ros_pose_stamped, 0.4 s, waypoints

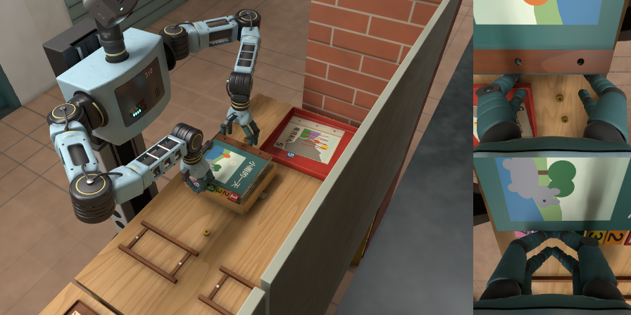R 344 -69 80, 0 9 -100, 100 -5 0, 0, tips 18 -4 130, 19 7 131, -19 5 131, -19 -6 130. L 351 169 83, -1 -10 -99, -100 5 0, 92, tips 20 54 131, 19 -54 131, -19 -53 131, -19 53 131. Base. Camera 902 -709 1048, -38 59 -71, 86 50 -5
right_pose: {position: {x: 0.3445, y: -0.0695, z: 0.0800}, orientation: {x: -0.723, y: -0.689, z: -0.031, w: 0.032}}
right_gripper: {position: 0.0000}
right_thumb: {thumb_x: 0.0177, thumb_y: -0.0042, thumb_z: 0.1304}
right_index: {index_x: 0.0186, index_y: 0.0066, index_z: 0.1306}
right_middle: {middle_x: -0.0186, middle_y: 0.0049, middle_z: 0.1306}
right_ring: {ring_x: -0.0186, ring_y: -0.0059, ring_z: 0.1305}
left_pose: {position: {x: 0.3507, y: 0.1692, z: 0.0833}, orientation: {x: 0.687, y: -0.725, z: 0.035, w: 0.039}}
left_gripper: {position: 0.0919}
left_thumb: {thumb_x: 0.0198, thumb_y: 0.0537, thumb_z: 0.1311}
left_index: {index_x: 0.0186, index_y: -0.0544, index_z: 0.1311}
left_middle: {middle_x: -0.0186, middle_y: -0.0525, middle_z: 0.1314}
left_ring: {ring_x: -0.0186, ring_y: 0.0529, ring_z: 0.1313}
base: {forward: 0.0000, left: 0.0000, turn_left: 0.000}

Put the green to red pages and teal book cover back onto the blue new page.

right_pose: {position: {x: 0.3449, y: -0.0660, z: 0.0765}, orientation: {x: -0.720, y: -0.692, z: -0.033, w: 0.034}}
right_thumb: {thumb_x: 0.0187, thumb_y: 0.0057, thumb_z: 0.1254}
right_index: {index_x: 0.0186, index_y: -0.0089, index_z: 0.1231}
right_middle: {middle_x: -0.0186, middle_y: -0.0110, middle_z: 0.1223}
right_ring: {ring_x: -0.0186, ring_y: 0.0092, ring_z: 0.1231}
left_pose: {position: {x: 0.3510, y: 0.1639, z: 0.0757}, orientation: {x: 0.688, y: -0.724, z: 0.034, w: 0.038}}
left_gripper: {position: 0.0885}
left_thumb: {thumb_x: 0.0209, thumb_y: 0.0514, thumb_z: 0.1314}
left_index: {index_x: 0.0186, index_y: -0.0528, index_z: 0.1312}
left_middle: {middle_x: -0.0186, middle_y: -0.0529, middle_z: 0.1314}
left_ring: {ring_x: -0.0186, ring_y: 0.0532, ring_z: 0.1313}
